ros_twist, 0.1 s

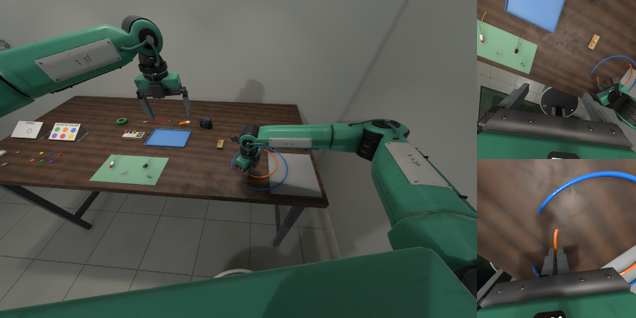R 564 -105 812, 0 0 -100, 69 -72 0, 5. L 625 157 1092, 0 0 -100, 0 -100 0, 110. Camera 135 -10 1381, 67 -8 -74, -12 -99 0

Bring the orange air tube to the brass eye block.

right_twist: {linear: {x: 0.032, y: 0.028, z: 0.110}, angular: {x: 0.00, y: 0.01, z: -0.17}}
right_gripper: {position: 0.000}
left_twist: {linear: {x: 0.000, y: 0.000, z: 0.000}, angular: {x: 0.00, y: 0.00, z: 0.00}}
left_gripper: {position: 0.110}
